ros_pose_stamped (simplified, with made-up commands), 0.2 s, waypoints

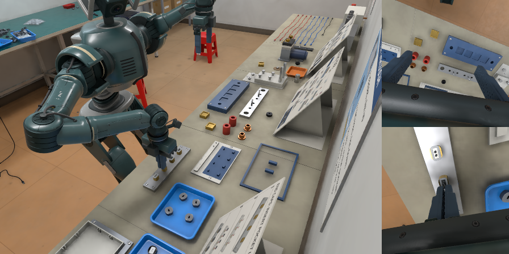R 356 -268 48, -1 0 -100, 99 -12 -1, 2. L 344 172 322, 0 0 -100, 0 100 0, 110. Base. Camera 740 -846 725, -33 73 -60, 92 40 -3
right_pose: {position: {x: 0.3557, y: -0.2682, z: 0.0478}, orientation: {x: -0.750, y: -0.662, z: 0.002, w: 0.003}}
right_gripper: {position: 0.0020}
left_pose: {position: {x: 0.3445, y: 0.1720, z: 0.3217}, orientation: {x: -0.001, y: 1.000, z: 0.000, w: 0.000}}
left_gripper: {position: 0.1100}
base: {forward: 0.0000, left: 0.0000, turn_left: 0.000}

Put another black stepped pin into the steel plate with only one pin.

right_pose: {position: {x: 0.3557, y: -0.2682, z: 0.0438}, orientation: {x: -0.750, y: -0.662, z: 0.001, w: 0.003}}
right_gripper: {position: 0.0000}
left_pose: {position: {x: 0.3443, y: 0.1719, z: 0.3218}, orientation: {x: -0.001, y: 1.000, z: -0.001, w: 0.000}}
